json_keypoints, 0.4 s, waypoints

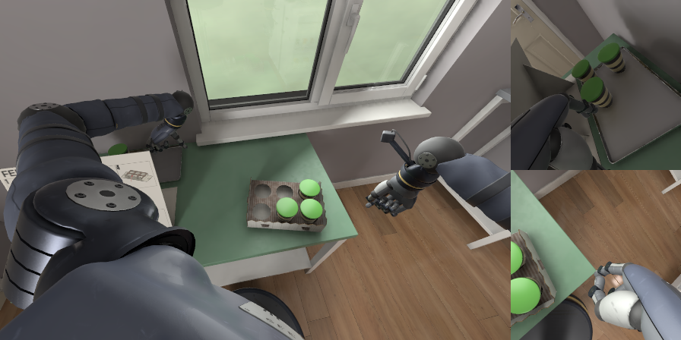R 501 -61 937, -55 32 -77, 66 -39 -64, 0, tips 33 78 95, 29 109 121, 5 40 64, -10 37 59, -22 38 54. L 358 634 888, 0 -1 -100, 72 -69 1, 96, tips 15 10 124, 24 -102 126, 6 -103 125, -10 -40 66, -22 -39 60. Head 36 52. Camera 112 44 1437, 50 36 -78, 58 -81 0
{"right": {"points": [567.4, -99.9, 1029.4, 494.2, -57.0, 943.9, 507.4, -64.8, 931.0], "thumb": [32.6, 77.7, 94.8], "index": [28.9, 109.4, 121.3], "middle": [5.5, 39.9, 63.7], "ring": [-9.6, 37.4, 59.0], "little": [-22.0, 37.6, 54.4]}, "left": {"points": [357.7, 635.1, 1008.0, 400.0, 593.9, 888.5, 316.5, 674.3, 887.5], "thumb": [14.8, 9.6, 123.8], "index": [23.9, -101.6, 125.7], "middle": [6.4, -103.4, 125.3], "ring": [-9.8, -40.5, 65.6], "little": [-21.6, -39.1, 59.6]}, "head": [0.621, 0.902]}

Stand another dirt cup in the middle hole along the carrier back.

{"right": {"points": [567.3, -100.0, 1029.4, 494.2, -57.1, 943.9, 507.3, -64.9, 931.1], "thumb": [33.1, 77.8, 95.3], "index": [29.0, 109.2, 121.6], "middle": [5.3, 39.7, 64.5], "ring": [-9.6, 37.4, 58.9], "little": [-21.7, 37.4, 54.8]}, "left": {"points": [249.3, 738.5, 993.3, 303.4, 717.9, 873.4, 195.3, 758.7, 873.3], "thumb": [14.8, 9.1, 124.3], "index": [24.0, -103.4, 125.5], "middle": [6.4, -103.5, 125.2], "ring": [-9.9, -40.5, 65.5], "little": [-21.1, -39.2, 59.2]}, "head": [0.619, 0.902]}
